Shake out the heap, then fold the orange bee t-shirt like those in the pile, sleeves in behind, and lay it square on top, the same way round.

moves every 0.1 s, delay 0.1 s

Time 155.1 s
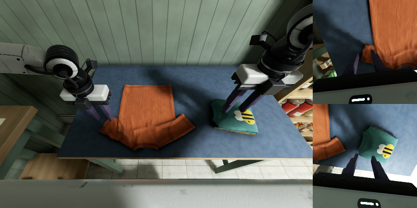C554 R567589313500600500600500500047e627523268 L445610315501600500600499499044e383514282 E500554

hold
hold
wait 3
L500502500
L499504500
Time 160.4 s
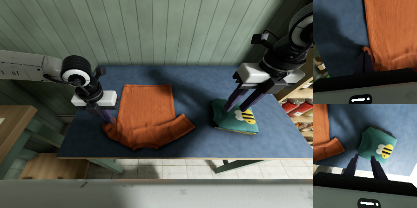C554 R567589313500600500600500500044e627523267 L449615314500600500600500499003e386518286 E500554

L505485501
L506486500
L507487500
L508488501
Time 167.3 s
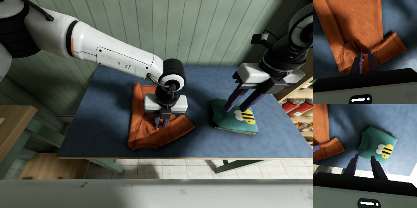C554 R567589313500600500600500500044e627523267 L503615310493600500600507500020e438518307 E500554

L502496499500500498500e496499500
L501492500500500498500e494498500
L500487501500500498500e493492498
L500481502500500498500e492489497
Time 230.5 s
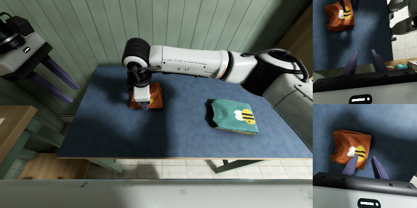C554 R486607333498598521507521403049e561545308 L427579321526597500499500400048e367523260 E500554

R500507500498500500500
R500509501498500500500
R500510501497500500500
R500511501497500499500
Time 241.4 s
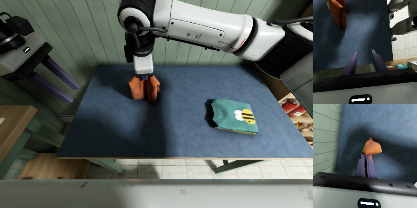C554 R486580347495592538514538409004e563531309 L427579321526597500499500400048e367523260 E500554

R502485503502497500500
R501487502502497500500
R502490502501497500500
R503493501501497500500
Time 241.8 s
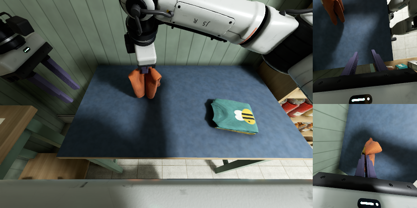C554 R487574348492591540518541410004e565528309 L427579321526597500499500400048e367523260 E500554

R505494500501496501500
R507494498500495501500
R510495497500494500500
R512495497500493500500
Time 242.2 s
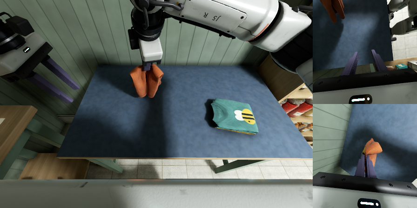C554 R489571348489591540522542412004e568527308 L427579321526597500499500400048e367523260 E500554

R514495496500493500500
R516496495500492500500
R518496495500492500500
R520496494500491501500
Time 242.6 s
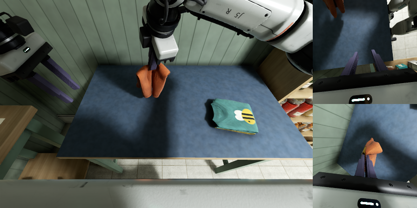C554 R495569346485591539532542415004e577528307 L427579321526597500499500400048e367523260 E500554

R521496494501490501500
R522496494501490500500
R522497493501490500500
R522497493501490501500
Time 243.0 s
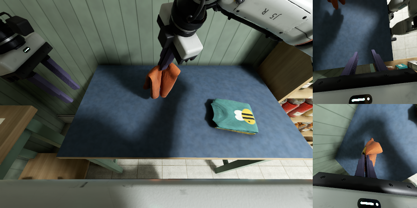C554 R505567344478590537543543421004e589529303 L427579321526597500499500400048e367524260 E500554

R523498493501490500500
R524498494501491500500
R523498494501491500500
R522498493501490501500
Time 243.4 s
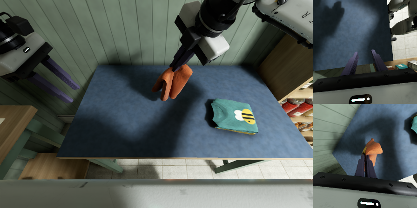C554 R515566341472589536554545429004e601532297 L427579321526597500499500400048e367524260 E500554

R522498493501491501500
R521499494501492500500e522499482
R519500494501492500500e519499482
R518500494501492500500e517502483
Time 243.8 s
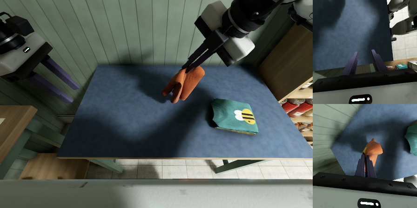C554 R524565338466588533563547438004e612533289 L427579321526597500499500400048e367523260 E500554

R519500494501492500500e516505483
R520500493501492500500e517506481
R521500493500491500500e517504480
R522501493500491500500
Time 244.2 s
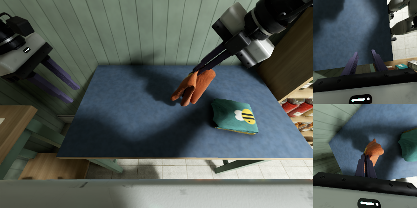C554 R533565335462588530569548447004e619535280 L427579321526597500499500400048e367523260 E500554

R522501492500492501500
R523501492500491501500
R523501492500491500500
R523502492500491500500
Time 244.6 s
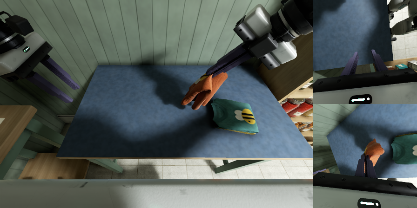C554 R543565332457587525575549457004e626536271 L427579321526597500499500400048e367523260 E500554

R523502492500491501500
R522501492500492501500
R522501492501492501500
R521502492501492501500
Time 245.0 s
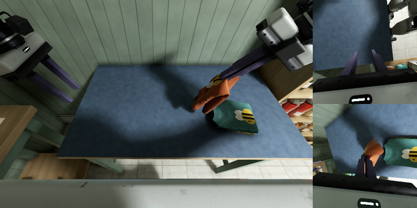C554 R553566328453586519580550467004e630536263 L427579321526597500499500400048e367523260 E500554

R520502492500492501500
R518502493500493500500
R517501494500494500500
R515501495500494501500
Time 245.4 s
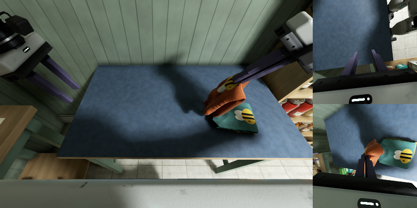C554 R562567325450586514582552477004e633536255 L427579321526597500499500400048e367523260 E500554

R513501495500495501500
R511501496500496501500
R509500497500497501500
R506501497500498500500
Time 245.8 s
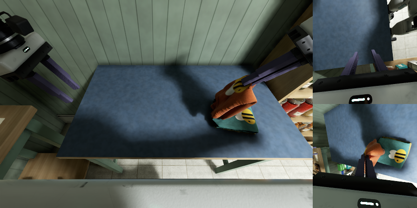C554 R568567323448585511583553483004e634535252 L427579321526597500499500400048e367523260 E500554

R504501498500498500500
hold
hold
hold
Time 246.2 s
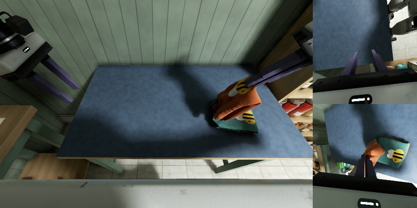C554 R570567322447584509583554485004e634535251 L427579321526597500499500400048e367523260 E500554

hold
hold
hold
hold
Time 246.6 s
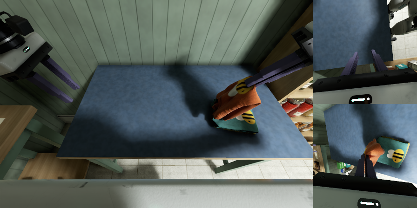C554 R570567322447585509583553485004e634535251 L427579321526597500499500400048e367523260 E500554

hold
hold
hold
hold
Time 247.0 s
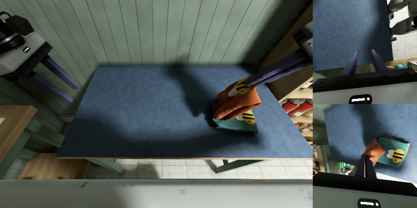C554 R570567322447585509583553485004e634535251 L427579321526597500499500400048e367523260 E500554

hold
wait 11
R500501500
R499502500
R498504501
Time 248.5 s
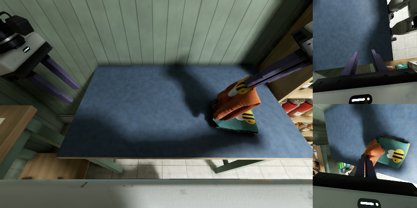C554 R570568322447585509583553485004e634535251 L427579321526597500499500400048e367523260 E500554

R497506501
R496508501
R496509502
R496510502501500500500
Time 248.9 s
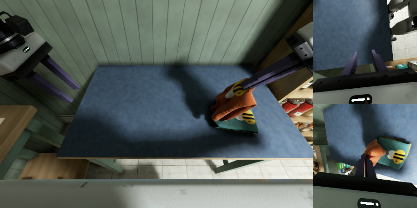C554 R568570322447585509583553485004e634536251 L427579321526597500499500400048e367523260 E500554

R496511501
R497511501
R497510501500500501500
R498509501
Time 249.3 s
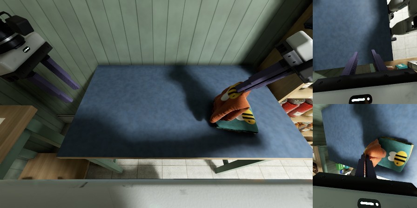C554 R567575323447584510583554485004e634536251 L427579321526597500499500400048e367523260 E500554

R499508501
R500506500
R502505499501500501500
R505505499
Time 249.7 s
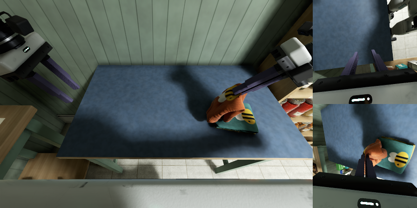C554 R567579323447584510583554485004e634537250 L427579321526597500499500400048e367523260 E500554

R506505499501500502500
R508504499500500502500
R510504498500500502500
R511504498
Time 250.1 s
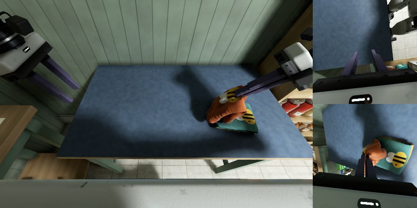C554 R570581323444582511581557485004e635536247 L427579321526597500499500400048e367523260 E500554

R511504498501499502500
R510504498501499503500
R511504498
R510505498500500502500
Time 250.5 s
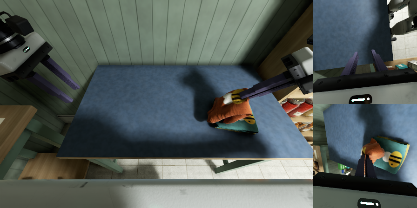C554 R574582322441580511579560486004e636535243 L427579321526597500499500400048e367523260 E500554

R509505498500500502500
R509506499500500502500
R508507499501500503500
R509508499501500503500
